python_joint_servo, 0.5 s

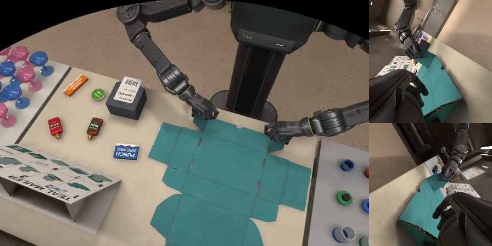R joints 49 69 -73 126 92 -31 -55, 400 -124 49, 31 24 -92, -3 97 24, 25, tips 13 13 91, 13 66 91, 6 36 62, -8 34 56, -18 33 50. L joints 89 68 -118 126 105 -16 -61, 398 129 49, 31 -24 -92, 1 97 -25, 25, tips 13 -13 91, 13 -66 91, 5 -37 62, -8 -33 56, -18 -33 50. Torso joints 690. Base. Camera 903 -6 942, -45 -18 -87, -34 94 -2
right.servo_j([0.858, 1.201, -1.271, 2.200, 1.606, -0.541, -0.961])
right.gripper.move(0.025)
right.move_thumb(0.013, 0.013, 0.091)
right.move_index(0.013, 0.066, 0.091)
right.move_middle(0.006, 0.036, 0.062)
right.move_ring(-0.008, 0.034, 0.056)
right.move_little(-0.018, 0.033, 0.050)
left.servo_j([1.552, 1.193, -2.062, 2.204, 1.834, -0.282, -1.064])
left.gripper.move(0.025)
left.move_thumb(0.013, -0.013, 0.091)
left.move_index(0.013, -0.066, 0.091)
left.move_middle(0.005, -0.037, 0.062)
left.move_ring(-0.008, -0.033, 0.056)
left.move_little(-0.018, -0.033, 0.050)
torso.move(0.690)
base.move(0.000, 0.000, 0.000)

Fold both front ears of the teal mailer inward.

right.servo_j([0.852, 0.953, -1.327, 2.180, 1.117, -0.613, -0.511])
right.move_thumb(0.014, 0.013, 0.090)
right.move_index(0.013, 0.065, 0.091)
right.move_little(-0.018, 0.032, 0.050)
left.servo_j([1.369, 0.955, -1.929, 2.185, 0.993, -0.320, -0.195])
left.move_thumb(0.014, -0.013, 0.090)
left.move_index(0.013, -0.065, 0.091)
left.move_middle(0.005, -0.036, 0.063)
left.move_little(-0.018, -0.033, 0.049)
